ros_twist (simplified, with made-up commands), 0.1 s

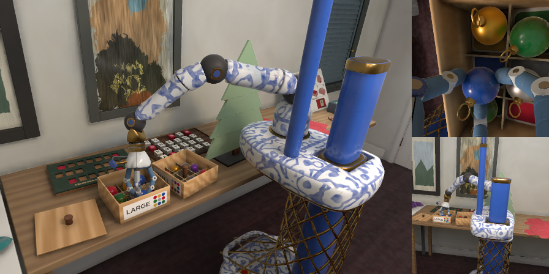R 252 559 68, -34 14 -93, 78 -52 -36, 41, tips 0 -28 146, 25 15 147, -25 15 146. Base. Camera -538 944 707, 69 -59 -43, -63 -78 6

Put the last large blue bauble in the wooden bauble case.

twist: {linear: {x: -0.001, y: 0.000, z: -0.035}, angular: {x: 0.00, y: 0.00, z: 0.00}}
gripper: {position: 0.026}
thumb: {thumb_x: 0.000, thumb_y: 0.000, thumb_z: 0.000}
index: {index_x: 0.000, index_y: 0.000, index_z: 0.000}
middle: {middle_x: 0.000, middle_y: 0.000, middle_z: 0.000}
cmd_vel: {linear: {x: 0.000, y: 0.000}, angular: {z: 0.00}}
